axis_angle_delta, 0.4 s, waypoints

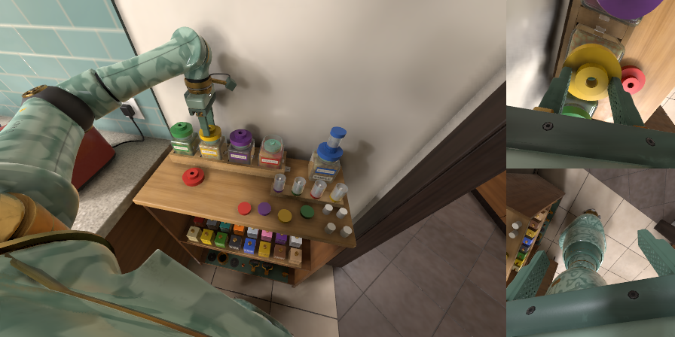R 299 -340 324, 0 -1 -100, -49 -87 1, 110. L 497 380 144, 0 1 -100, -93 -37 0, 46. Base. Head 27 48. Camera 147 36 463, 59 31 -74, 46 -89 0

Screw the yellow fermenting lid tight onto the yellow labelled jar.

right position: 0.0 0.0 0.0
left position: 0.0 -0.1 0.1; rotation: 0.00 0.00 1.00 48.2
base: 0.0 0.0 0.0
head: -0.1 0.0
